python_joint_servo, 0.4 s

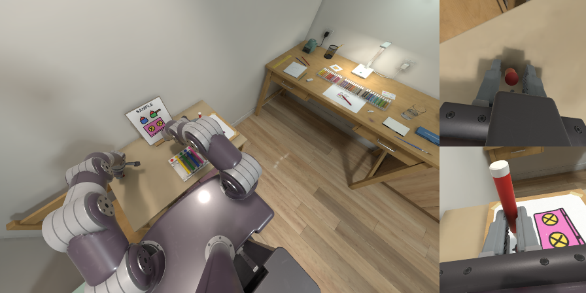R joints -8 67 50 28 106 -80 143, 521 -339 124, 2 -96 -29, -100 -2 2, 16. L joints -6 62 40 44 -48 31 103, 584 216 29, 24 36 -90, 83 -56 0, 34. Torso joints 785. Base. Camera -6 -43 863, 36 -32 -88, -66 -75 0
right.servo_j([-0.139, 1.164, 0.868, 0.483, 1.841, -1.402, 2.494])
right.gripper.move(0.016)
left.servo_j([-0.111, 1.086, 0.694, 0.760, -0.838, 0.541, 1.800])
left.gripper.move(0.034)
torso.move(0.785)
base.move(0.000, 0.000, 0.000)

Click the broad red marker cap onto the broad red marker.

right.servo_j([-0.139, 1.166, 0.867, 0.482, 1.842, -1.403, 2.493])
right.gripper.move(0.000)
left.servo_j([-0.111, 1.089, 0.695, 0.757, -0.840, 0.539, 1.802])
left.gripper.move(0.000)
